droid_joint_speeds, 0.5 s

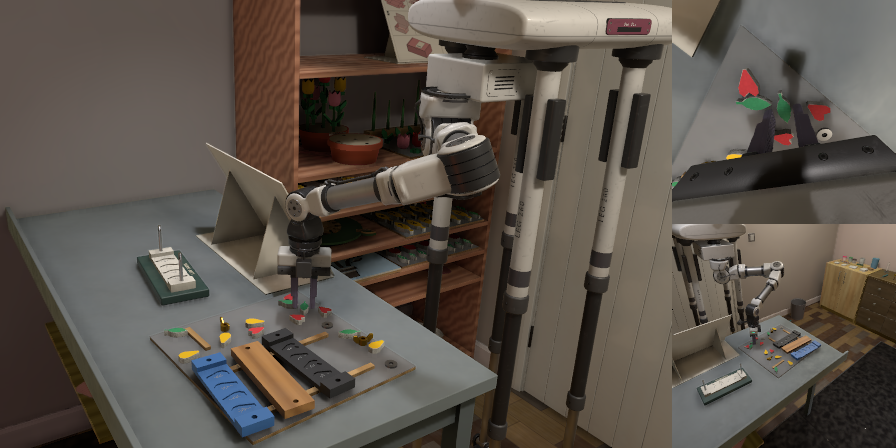R joints -63 97 112 129 -82 -68 53, 601 18 33, 0 0 -100, -88 47 0, 26. Torso joints 682. Base. Camera 1135 1133 677, -45 -82 -35, -88 47 3

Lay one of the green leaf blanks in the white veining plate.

[0.01, -0.03, 0.03, -0.02, 0.03, 0.01, 0.00, 0.82, 0.000, 0.000, 0.000, 0.000]
